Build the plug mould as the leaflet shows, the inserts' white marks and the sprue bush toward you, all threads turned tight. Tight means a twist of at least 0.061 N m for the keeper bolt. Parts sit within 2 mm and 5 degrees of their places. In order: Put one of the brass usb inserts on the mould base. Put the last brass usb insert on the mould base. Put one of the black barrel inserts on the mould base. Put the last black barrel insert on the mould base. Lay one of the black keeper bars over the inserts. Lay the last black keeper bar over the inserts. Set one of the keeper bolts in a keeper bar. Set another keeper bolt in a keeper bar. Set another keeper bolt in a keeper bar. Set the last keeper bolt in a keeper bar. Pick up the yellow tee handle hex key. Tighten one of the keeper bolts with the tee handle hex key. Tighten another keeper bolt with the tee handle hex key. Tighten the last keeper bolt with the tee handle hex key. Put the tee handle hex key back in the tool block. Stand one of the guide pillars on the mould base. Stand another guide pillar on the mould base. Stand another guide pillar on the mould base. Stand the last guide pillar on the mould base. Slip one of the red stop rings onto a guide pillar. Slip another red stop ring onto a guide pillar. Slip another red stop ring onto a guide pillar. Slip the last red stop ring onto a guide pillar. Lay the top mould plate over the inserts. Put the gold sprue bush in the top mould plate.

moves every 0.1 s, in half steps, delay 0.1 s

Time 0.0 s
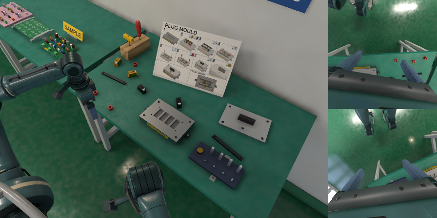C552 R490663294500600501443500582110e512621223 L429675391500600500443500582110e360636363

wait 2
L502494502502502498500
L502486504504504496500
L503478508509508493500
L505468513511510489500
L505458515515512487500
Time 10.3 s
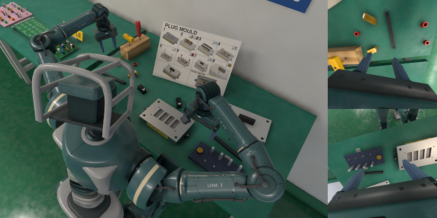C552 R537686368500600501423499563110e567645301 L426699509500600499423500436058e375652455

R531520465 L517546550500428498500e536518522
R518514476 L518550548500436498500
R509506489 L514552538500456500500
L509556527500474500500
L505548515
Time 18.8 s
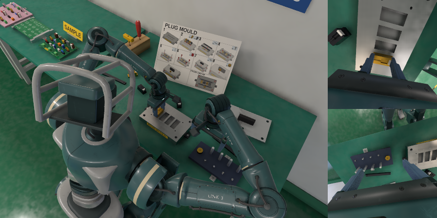C552 R542689363500600500423500563110e567650294 L496724424500600499439500421044e433643455

L500502500500500500510
L500500500500500500508
hold
hold
hold
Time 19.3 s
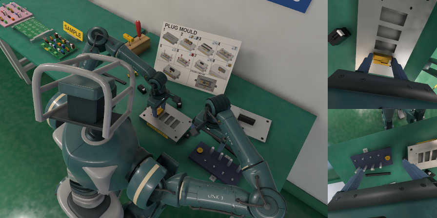C552 R542689363500600500423500563110e567650294 L496724424500600499439500421052e433643455

hold
R500500500498500500500 L500478500
R500498498 L498452502500500500506e485474493
R500498498 L490430517500494500500
L480422536500484500500
L471444555500462500500
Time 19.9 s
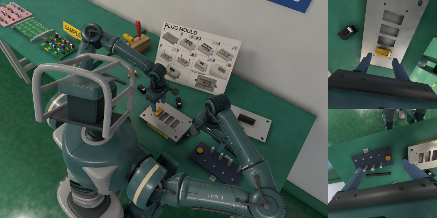C552 R542689363500600499423500563110e567650294 L493710428501600499443500418058e425637455

L465474567500442502500
L465496569500434502500e447494505
L465504569500432500500e451496503
R500500500 L465504567500430500500e453498504
L466504565500428500500e460500502
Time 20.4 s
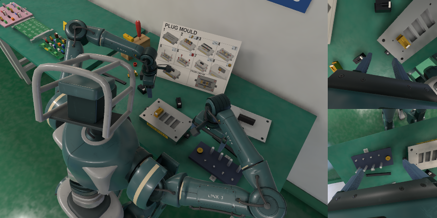C552 R542689363500600499423500563110e567650294 L483708446501600499501499400058e411636456

L468504563500426500500e464500501
L468504561500426500500
L468504559500426502500e467516507
L468504559500426502500e469522509
L470504559500426500500e469530511
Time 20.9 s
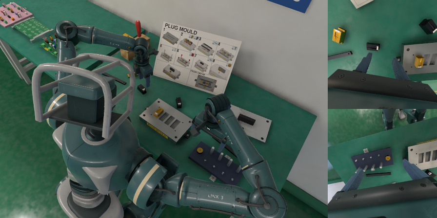C552 R542689363500600499423500563110e567650294 L474709463500600500567500426058e401639457

L470504561500428500500e469526509
L468504563500428500500e471526507
L468504561500430500500e473526507
L466504565500430500500
L465506567500432500500e482520504
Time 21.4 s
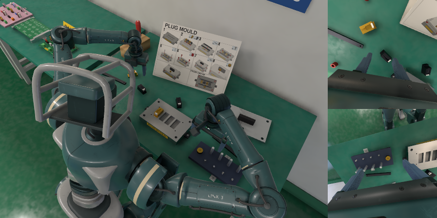C552 R542689363500600499423501563110e567650294 L464710480500600500599500485058e393646459

L463506571500436500500e481528506
L465510569500444500500e487522505
L471522555500458500500e494514503
L480536538500474500500e498514504
L490538521
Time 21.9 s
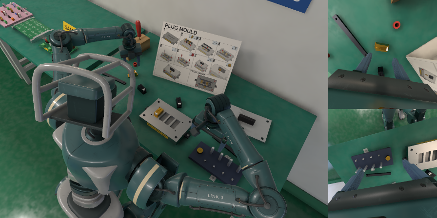C552 R542689363500600499423500563110e567650294 L455716496500600500595500532058e390651461

L495534508500498500500
L500518502
L500506500
hold
hold
hold
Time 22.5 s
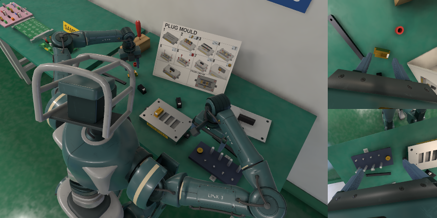C552 R542689363500600499423501563110e567650294 L455720497499600500595501532058e390653461

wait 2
L500522498500498498500
L500542498e491528505
L500546498e499530508
L500538500
L500522500
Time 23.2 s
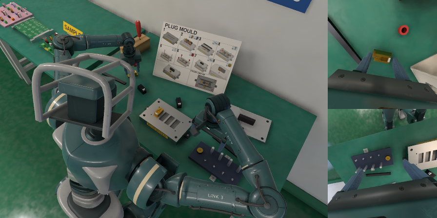C552 R542689363500600499423501563110e567650294 L455729496500600500594500533058e390658462

hold
hold
L500500500500500500460
L500500500500500500460
L500500500500500500460
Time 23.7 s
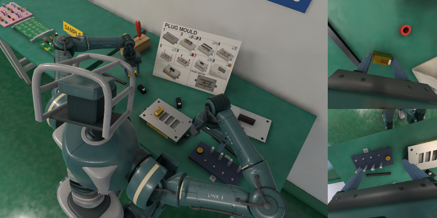C552 R542689363500600499423501563110e567650294 L455730496500600500594500533046e390658462

L500500500500500500460
L500500500500500500490
L500500500500500500490
L500500500500500500490
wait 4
L500476500
R500500502502500500500 L502450496
L510418483
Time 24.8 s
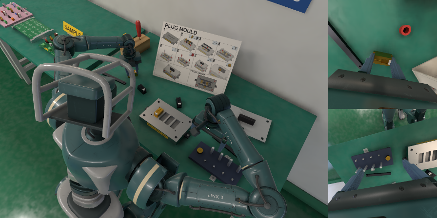C552 R542689363500600499423500563110e567650294 L455727496500600500594500533044e389657462

L519402468500502500500
L529416451502522500500
L538442437502544500500
L543468432500558502500e522478498
L543484432500564502500e526482498
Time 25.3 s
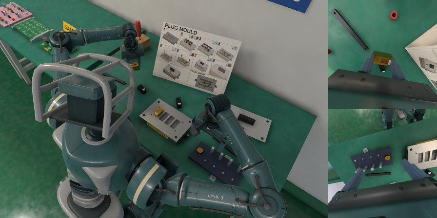C552 R542689363500600500423500563110e567650294 L463707484501600501599499511044e392649460

L543496430500568500500e528490501
L543502432500566500500e530494503
L541506432500566500500e534494503
L541506434500568500500
L540504436500570500500
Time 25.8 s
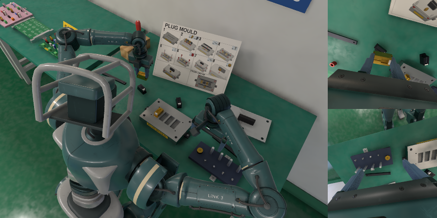C552 R542689363500600500423500563110e567650294 L475707466500600500586500449044e401647461

L540504436500570500500
L538504435500570500500
L538504435500570502500
L538504435500568502500e553496495
L540504436500568500500e557494491
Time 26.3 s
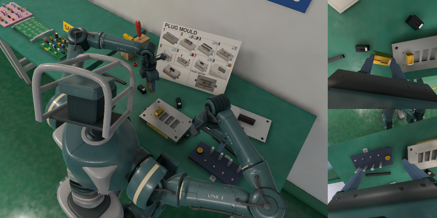C552 R542689363500600500423500563110e567650294 L486709448499600499535500406044e415647461

L541504434500568500500e557498491
L541504434500566500500e559502490
L543506430500566500500e566504484
L545506428500564500500e568504480
L545506428500558500500
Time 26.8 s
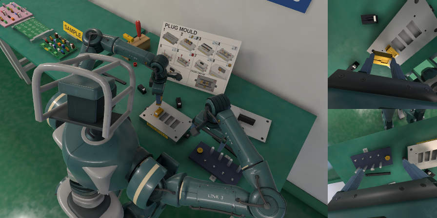C552 R542689363500600500423500563110e567650294 L498711429498600500471499404044e433648457

R500500500 L543508430500550500500
L538522443500536500500
L526534460500522500500
R500500500 L512538477500512500500
L505532490
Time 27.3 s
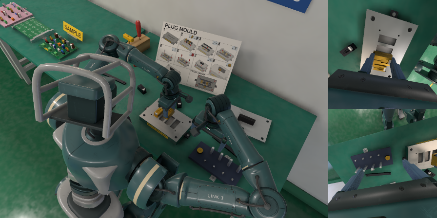C552 R542689363500600500423500563110e567650294 L508717414498600500439499421044e447652452

L500518498
hold
hold
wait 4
L500500500498500500500
L500502498496500498500
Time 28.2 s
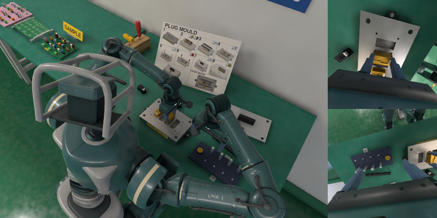C552 R542689363500600500423500563110e567650294 L509720414498600500438499422044e447653453

L500504498
L500506498
L500508500
L500508500
L500508500
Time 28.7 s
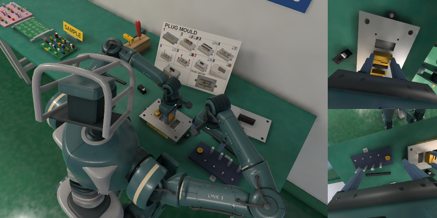C552 R542689363500600500423500563110e567650294 L509722413499600499438498422044e447654453

L500512502
L500510500
L500508500
hold
L500502500
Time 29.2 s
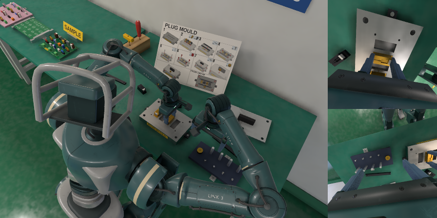C552 R542689363500600500423500563110e567650294 L508725413499600499438498421044e447656453

hold
hold
L500502500500500498510
L500500500500500498508
hold
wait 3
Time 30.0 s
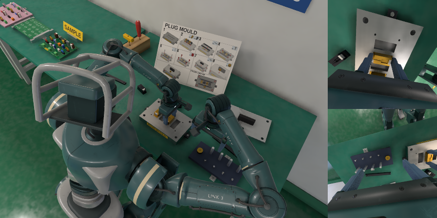C552 R542689363500600500423500563110e567650294 L509725413500600499438499421052e447656453

L500478502
L498454504500498500506
L488434517500494500500
L477426534500488502500e459460508
L463448553500472502500
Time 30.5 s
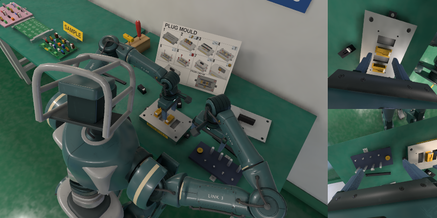C552 R542689363500600500423500563110e567650294 L506712417499600499442498419058e441649454

L455476568500456500500
L451496574500446500500
L451504572500442500500
L453506568500442500500
L455506568500442500500
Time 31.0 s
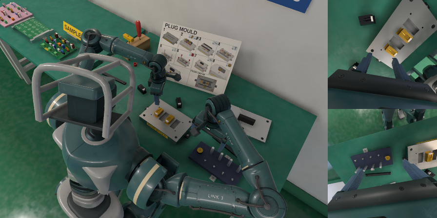C552 R542689363500600500423500563110e567650294 L492709436501600499489499401058e421648461

L455506568500440502500e439500508
L453506570500440502500e439498504
L453504570500442500500
L451504572502442500500
L451506572502448502500
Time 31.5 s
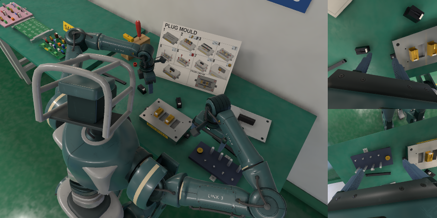C552 R542689363500600500423500563110e567650294 L479711455501600499544499410058e404650462

L455510568500458500500
L465524555500470500500
L476538536500482500500
L488538519
L495532508
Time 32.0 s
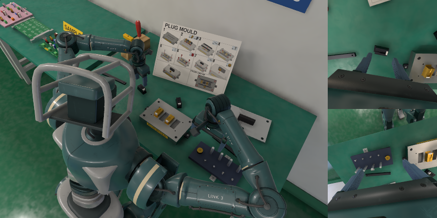C552 R542689363500600500423500563110e567650294 L470718468501600499565499424058e395655463

L500518502
hold
hold
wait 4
L502520498500498502500
L502542496e512506503
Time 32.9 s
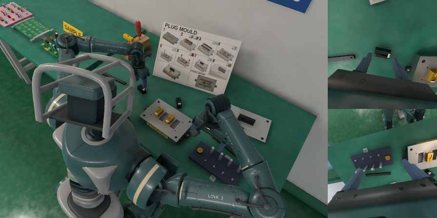C552 R542689363500600500423500563110e567650294 L470721468500600500565500424058e396656463

L502546498
L500536500
L500520500
hold
hold
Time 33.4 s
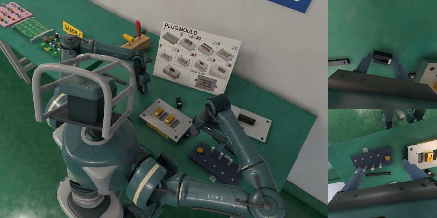C552 R542689363500600500423500563110e567650294 L470730467499600500566500425058e398658464

L500500500500500500460
L500500500500500500460
L500500500500500500460
L500500500500500500460
L500500500500500500490
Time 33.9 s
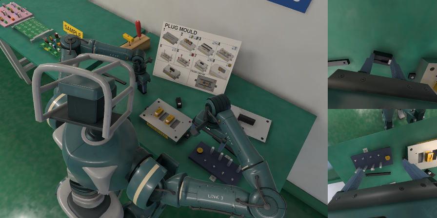C552 R542689363500600500423500563110e567650294 L470730467499600500566500425044e398658464

L500500500500500500490
L500500500500500500490
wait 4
L500478498
R500500498 L503452494500502500500
R498500498 L514426477500508500500
L526416458500516500500
L536436443502536500500
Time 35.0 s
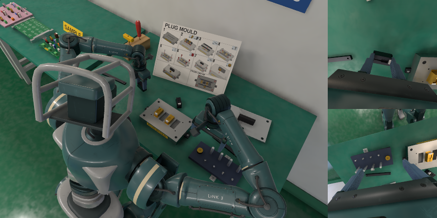C552 R542689363500600500423500563110e567650294 L472718464500600499562500422044e399653463

L541466434500556502500
L543488430500564502500e553484497
L541496430500564500500e555486495
L541498430500568500500e557494495
L543500432498568502500e561498494
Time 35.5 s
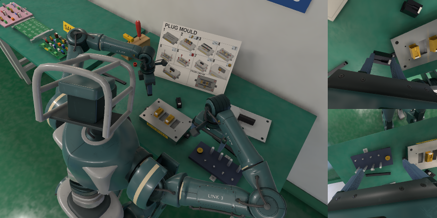C552 R542689363500600500423500563110e567650294 L484711446499600500512500401044e414649462

L543498432498566502500e563498490
L543498430500564502500e566498486
L543500430500560500500e568498482
L543502430500554500500
L536516443500540500500
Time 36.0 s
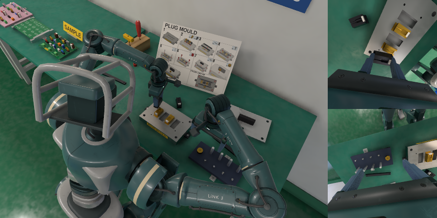C552 R542689363500600500423500563110e567650294 L497712427497600500452499412044e433648458

L526532458500524500500
L514536477500510500500
R500500500 L505530492
L500516498
hold
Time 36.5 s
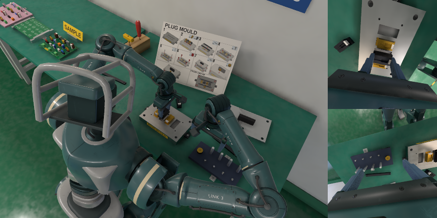C552 R542689363500600500423500563110e567650294 L502720419497600501439499421044e440652456

hold
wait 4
L500500500498502498500
L500502500497502494500
L500506498
L500508498498500498500
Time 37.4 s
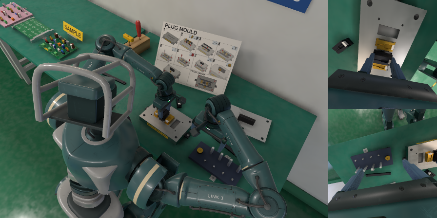C552 R542689363500600500423500563110e567650294 L502721419500600499438499421044e439653457

L502508500
L500508500
L500508500
L500510500
L500506500
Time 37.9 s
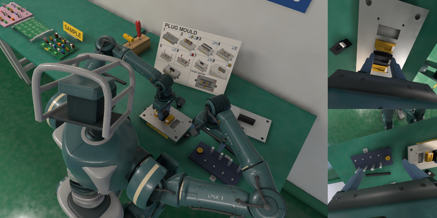C552 R542689363500600500423500563110e567650294 L502723419500600499438499421044e439655457

L500506500
L500506500
hold
hold
L500498500
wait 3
L500500500500500500510
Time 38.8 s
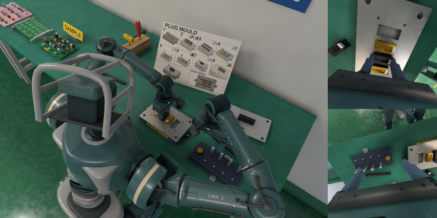C552 R542689363500600500423500563110e567650294 L502725419500600499438499421044e439655457

L500500500500500500508
hold
hold
hold
hold
R500500500498500500500 L500480500
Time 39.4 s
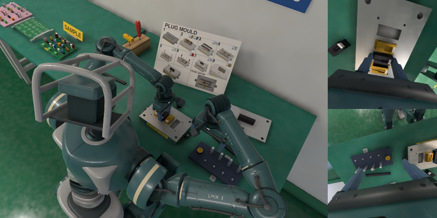C552 R542689363500600500423500563110e567650294 L502725419500600499438499421052e439655457

L502460502500498500506
L511444515500492500500
L521440532500482500500
L534458547500462500500
L541486556500446500500
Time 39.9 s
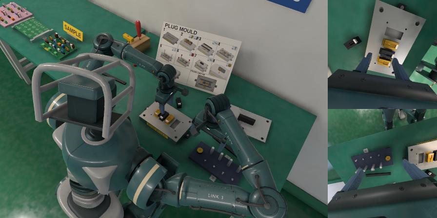C552 R542689363500600499423501563110e567650294 L506712425500600499452499412058e438650456

L544498561500440500500
L542502560500440500500
L541504556500444500500
L539510552500450500500
L530524541500466500500
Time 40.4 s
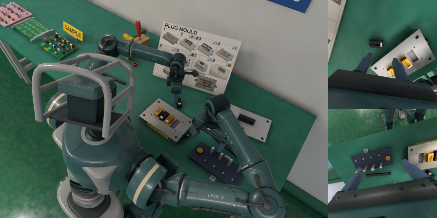C552 R542689363500600499423501563110e567650294 L517713441500600499504499400058e444652454

L521536530502482500500
L512536517502492498500
L506528505
L500516502
hold
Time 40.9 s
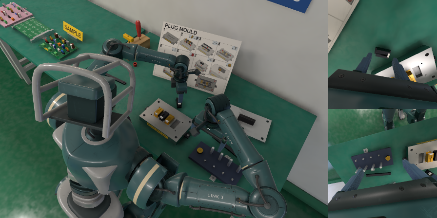C552 R542689363500600499423501563110e567650294 L520720446500600500513500401058e446656454

hold
hold
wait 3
L500520498e504502498
L502540496500500502500
L502546496
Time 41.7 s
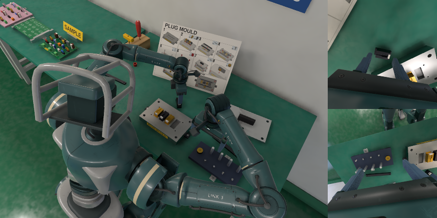C552 R542689363500600499423501563110e567650294 L520725445500600500513500401058e447657454

L500536500
R500498500 L500520500
L500506500
hold
L500500500500500500460
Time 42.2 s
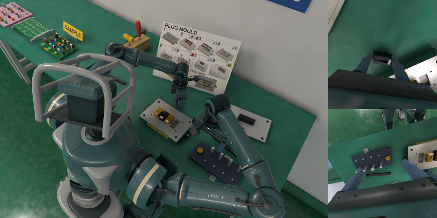C552 R542689363500600499423500563110e567650294 L520730445500600500513500401058e448660454

L500500500500500500460
L500500500500500500460
L500500500500500500460
L500500500500500500490
L500500500498500500490
